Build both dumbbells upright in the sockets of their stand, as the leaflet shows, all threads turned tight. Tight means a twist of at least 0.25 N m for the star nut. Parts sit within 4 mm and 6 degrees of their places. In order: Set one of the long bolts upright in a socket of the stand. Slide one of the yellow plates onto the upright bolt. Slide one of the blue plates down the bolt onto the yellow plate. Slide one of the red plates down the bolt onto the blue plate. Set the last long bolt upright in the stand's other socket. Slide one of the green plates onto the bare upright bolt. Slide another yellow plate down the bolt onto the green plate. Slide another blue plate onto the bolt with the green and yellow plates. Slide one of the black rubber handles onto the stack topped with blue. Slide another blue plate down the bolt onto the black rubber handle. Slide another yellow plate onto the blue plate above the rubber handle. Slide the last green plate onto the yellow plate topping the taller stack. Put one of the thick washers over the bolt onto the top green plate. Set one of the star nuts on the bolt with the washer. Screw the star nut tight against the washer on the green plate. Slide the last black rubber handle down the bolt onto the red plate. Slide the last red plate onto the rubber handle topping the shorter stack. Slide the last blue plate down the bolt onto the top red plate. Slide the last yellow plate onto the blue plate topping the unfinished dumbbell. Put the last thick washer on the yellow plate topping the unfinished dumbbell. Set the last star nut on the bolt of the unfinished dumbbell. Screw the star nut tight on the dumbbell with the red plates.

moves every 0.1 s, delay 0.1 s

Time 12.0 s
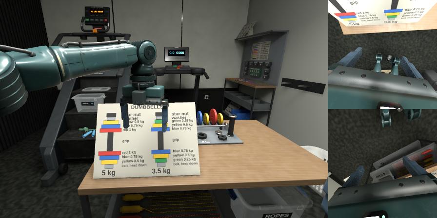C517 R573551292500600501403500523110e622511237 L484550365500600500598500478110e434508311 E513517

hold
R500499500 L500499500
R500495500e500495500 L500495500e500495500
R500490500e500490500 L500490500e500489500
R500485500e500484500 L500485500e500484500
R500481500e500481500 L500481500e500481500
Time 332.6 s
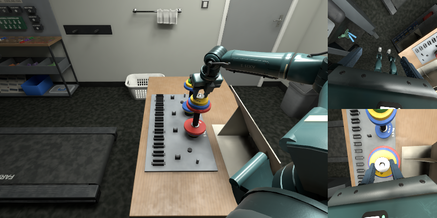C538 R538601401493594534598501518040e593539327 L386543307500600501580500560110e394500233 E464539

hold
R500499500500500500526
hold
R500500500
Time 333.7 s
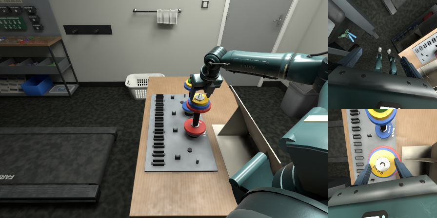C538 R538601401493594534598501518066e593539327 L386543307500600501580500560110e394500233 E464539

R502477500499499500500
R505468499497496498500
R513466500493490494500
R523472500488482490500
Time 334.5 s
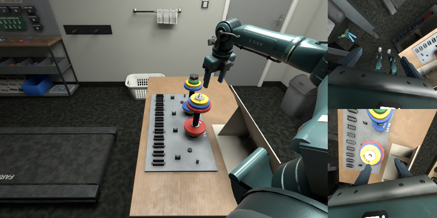C538 R552584400500599514587493549066e591536329 L386543307500600501580500560110e394500233 E464539

R531512493492477498500
R520504492493481500500
R509498494496487501500
R503498497498494501500
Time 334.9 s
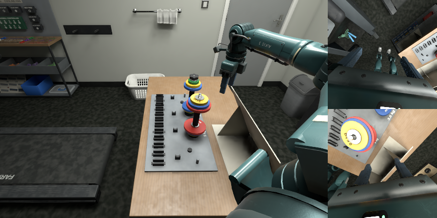C538 R565589398501600502566498575066e593537327 L386543307500600501580500560110e393500233 E464539

hold
hold
R500500500
B498498501
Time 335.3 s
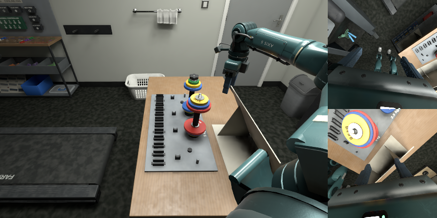C538 R566588397500600500562500579066e593537327 L386543307500600501580500560110e394500233 E464539

B495496503
B492493506
B489490508
B485487510
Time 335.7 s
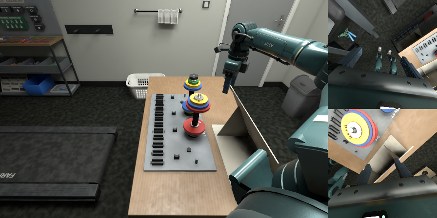C538 R566588397500600500562500579066e593537327 L386543307500600501580500560110e393500234 E464539

B481485512
B478482514
B476479517
B473476519
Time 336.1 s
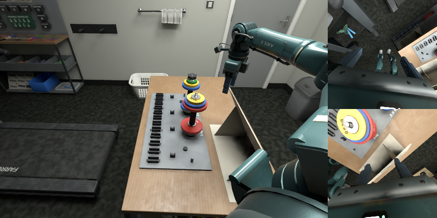C538 R566588397500600500562500579066e592537327 L386543307500600501580500560110e392500235 E464539

B470474520
B467472522
B465469524
B463467526
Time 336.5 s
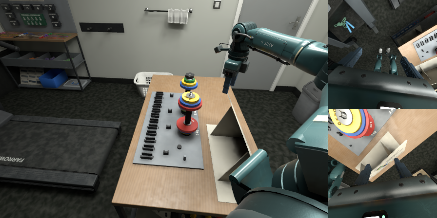C538 R566588397500600500562500579066e592537327 L386543307500600501580500560110e391500235 E464539

B461465527
B459464528
B458462529
B456461530
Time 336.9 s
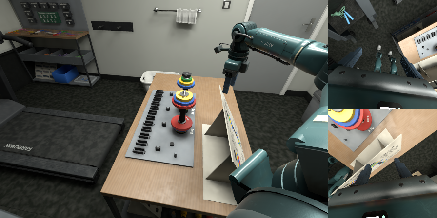C538 R566588397500600500562500579066e592537327 L386543307500600501580500560110e391500235 E464539

B455460531
B453459532
B453458533
B452457533
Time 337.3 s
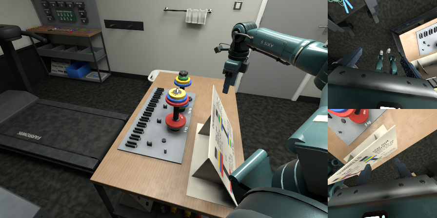C538 R566588397500600500562500579066e591537327 L386543307500600501580500560110e390500236 E464539

B452457533
B451457534
B452457534
B452457533
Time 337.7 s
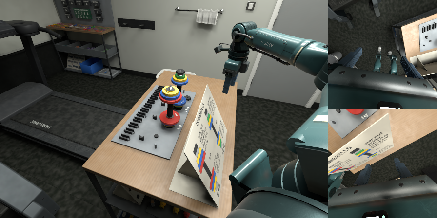C538 R566588397500600500562500579066e591537327 L386543307500600501580500560110e390500236 E464539

B453458532
B453459532
B455460531
B456461531
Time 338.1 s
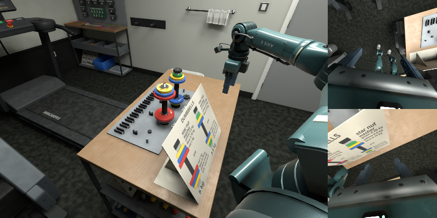C538 R566588397500600500562500579066e591537327 L386543307500600501580500560110e390500235 E464539

B457462530
B459463528
B461465526
B463468525
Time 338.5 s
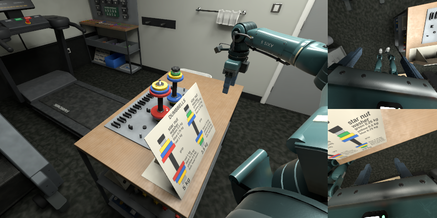C538 R566588397500600500562500579066e591537327 L386543307500600501580500560110e391500235 E464539

B465470524
B467472523
B470474521
B473476518
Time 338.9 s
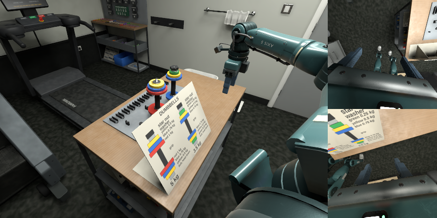C538 R566588397500600500562500579066e592537327 L386543307500600501580500560110e391500235 E464539

B476479516
B479482514
B482485513
B485487510
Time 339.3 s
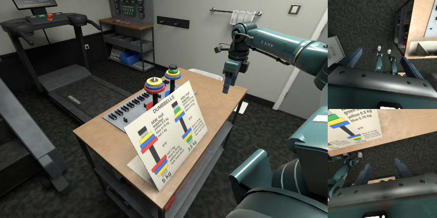C538 R566588397500600500562500579066e592537327 L386543307500600501580500560110e392500234 E464539

B488490508
B492493505
B495496503
hold
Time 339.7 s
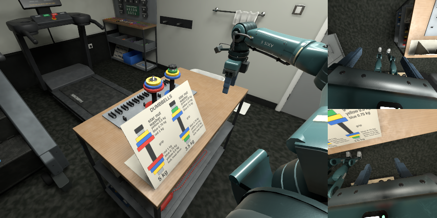C538 R566588397500600500562500579066e593537327 L386543307500600501580500560110e393500234 E464539

B500498502
B500496504
B499492506
B498490507
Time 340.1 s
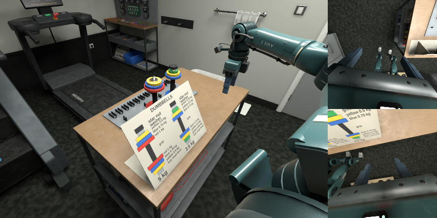C538 R566588397500600500562500579066e593537327 L386543307500600501580500560110e393500233 E464539

B497487509
B497484512
B497481514
B496479516
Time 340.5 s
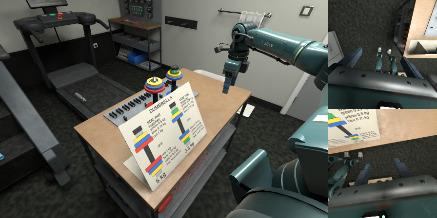C538 R566588397500600500562500579066e593537326 L386543307500600501580500560110e393500234 E464539

B496477517
B496475519
B495473521
B495471523
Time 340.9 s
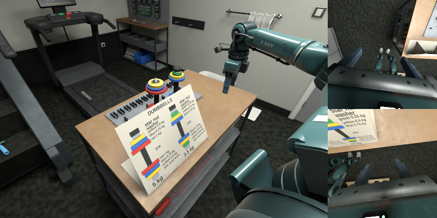C538 R566588397500600500562500579066e593537326 L386543307500600501580500560110e392500234 E464539

B495469524
B495467525
B494465526
B494463527
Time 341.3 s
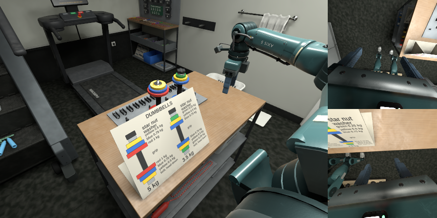C538 R566588397500600500562500579066e593537325 L386543307500600501580500560110e392500234 E464539

B494462528
B494461530
B493461531
B493460531
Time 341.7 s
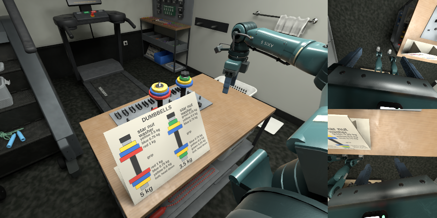C538 R566588397500600500562500579066e592537325 L386543307500600501580500560110e392500234 E464539

B493459531
B493458531
B493458531
B494458532
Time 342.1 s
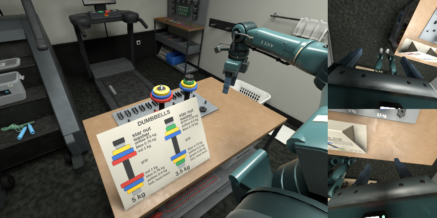C538 R566588397500600500562500579066e592537325 L386543307500600501580500560110e392500234 E464539

B494458532
B494458532
B493459531
B493460530
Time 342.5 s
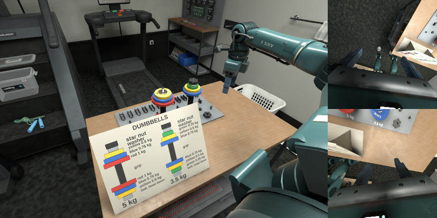C538 R566588397500600500562500579066e592537325 L386543307500600501580500560110e392500234 E464539

B493461529
B494462529
B494463528
B494464527
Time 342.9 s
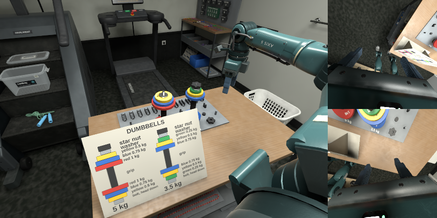C538 R566588397500600500562500579066e592537325 L386543307500600501580500560110e392500234 E464539

B494465526
B495467525
B495469523
B495472522
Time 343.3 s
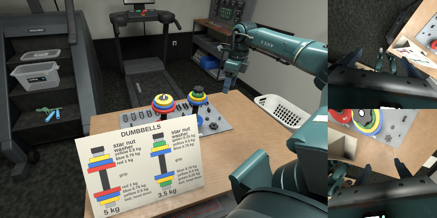C538 R566588397500600500562500579066e592537326 L386543307500600501580500560110e392500234 E464539

B496474520
B496476519
B496478517
B496480515
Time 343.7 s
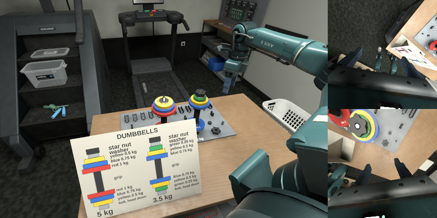C538 R566588397500600500562500579066e593537326 L386543307500600501580500560110e392500234 E464539

B497483512
B498486511
B498488509
B498491507
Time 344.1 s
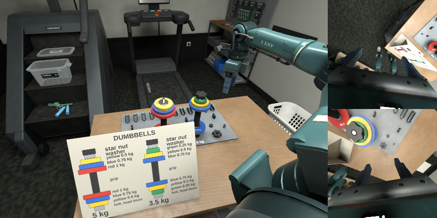C538 R566588397500600500562500579066e593537326 L386543307500600501580500560110e393500233 E464539

B499494505
B499497503
hold
hold
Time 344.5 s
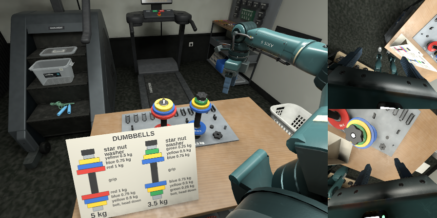C538 R566588397500600500562500579066e593537327 L386543307500600501580500560110e393500233 E464539

hold
hold
R500507500
R501516499
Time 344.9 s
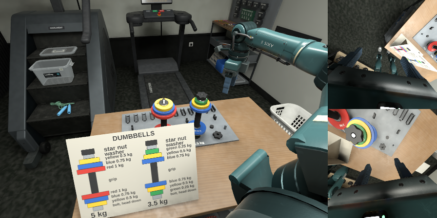C538 R566588397500600500562500579066e593537327 L386543307500600501580500560110e394500233 E464539

R502528498
R502537498
R501545499500501501500
R501548499
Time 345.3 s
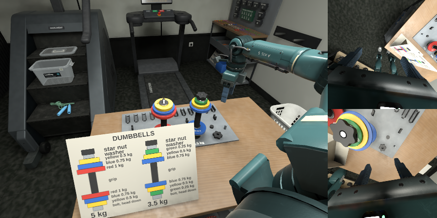C538 R566601397500600500562500578066e594539327 L386543307500600501580500560110e393500233 E464539

R502549498
R502549498
R502550497
R502549498501501500500
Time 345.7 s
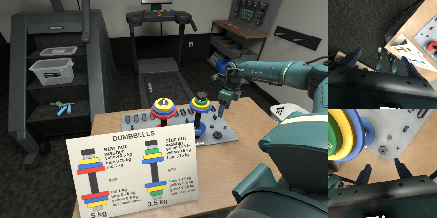C538 R567622396499600500563501578066e592543328 L386543307500600501580500560110e393500233 E464539

R502546498
R502541498e486511510
R501532499
R501521500
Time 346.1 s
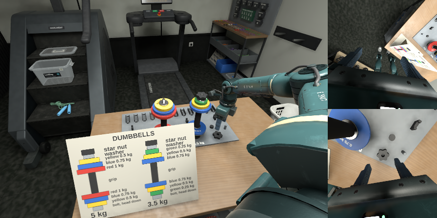C538 R567641395500600500563500577066e586548332 L386543307500600501580500560110e393500233 E464539

R500510499
R500503500
hold
hold
R500508500
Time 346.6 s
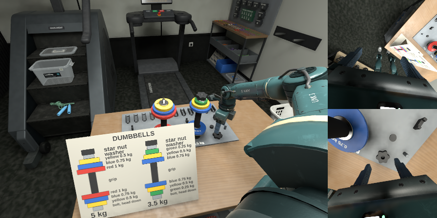C538 R567645395499600501563500577066e584550333 L386543307500600501580500560110e393500233 E464539

R500517501500501501500
R500525501
R500527502
R500526501
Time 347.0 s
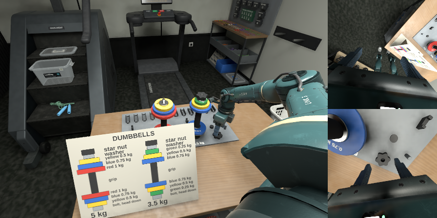C538 R567651396498600500564501577066e581553335 L386543307500600501580500560110e393500233 E464539

R500521500
R500512500
R501504500
hold
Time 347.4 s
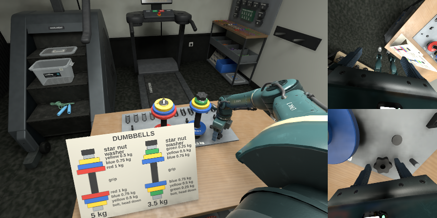C538 R567660396498600500564501577066e576560336 L386543307500600501580500560110e393500233 E464539

hold
R500500500500500500460
R500500500500500500460
R500500500500500500460
R500500500500500500460
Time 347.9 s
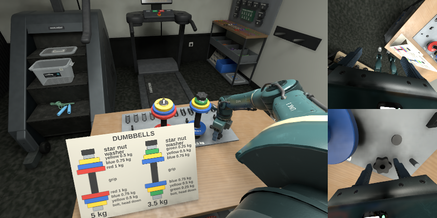C538 R568660396498600500564501577056e576560336 L386543307500600501580500560110e394500233 E464539

R500500500500500500460
R499500500500500500490
R499500500500500500490
R500500500500500500490
R500495500
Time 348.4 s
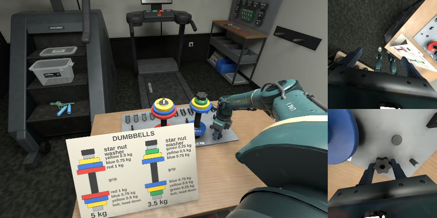C538 R567660396498600501564501577048e576560336 L386543307500600501580500560110e393500233 E464539

R500487500
R500476500499499500500
R501464500498499499500
R501454499498499499500
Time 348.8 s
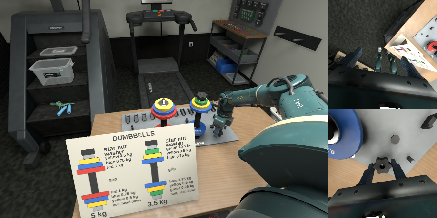C538 R567653396499600500563501577048e579556335 L386543307500600501580500560110e393500233 E464539

R501449498497499498500
R500447498496498498500
R498446498496498497500
R497447498497498497500
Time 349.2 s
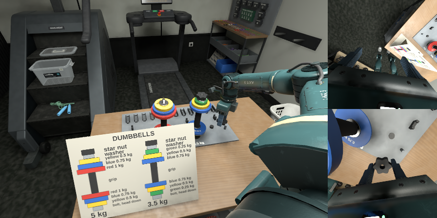C538 R568631395501600496562502579048e587546332 L386543307500600501580500560110e393500233 E464539

R495447498497498497500
R491448498497497497500e503486498 Le500500501
R486448498498497497500e500486499
R480451498499497497500
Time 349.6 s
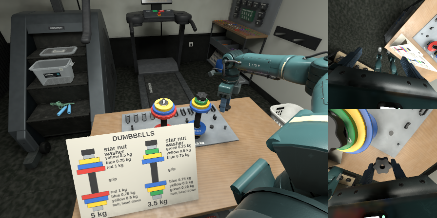C538 R565609394506600493559502581048e590541330 L386543307500600500580500560110e393500233 E464539

R474455498500497497500
R465462498501496498500
R458470498502496499500
R452478498503496500500
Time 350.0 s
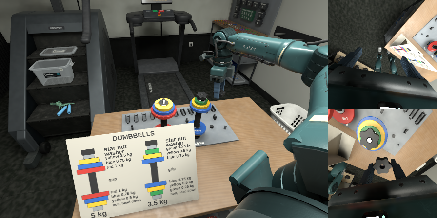C538 R553591393510599495555499584048e588536331 L386543307500600501580500560110e393500233 E464539

R448485498503495501500
R447490498503494502500
R446493499502494503500e474492513
R446494498502494503500e471490513
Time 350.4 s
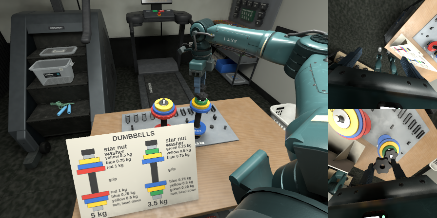C538 R532585392509600500548496587048e580533336 L386543307500600501580500560110e394500233 E464539

R445494498501493504500
R447492498500492505500
R450490498499492505500
R458490498499493505500
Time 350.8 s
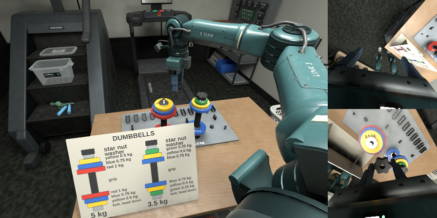C538 R509582391503600501539498592048e567530341 L386543307500600501580500560110e394500233 E464539

R469492498499495504500
R482495499500497502500
R492498500
hold
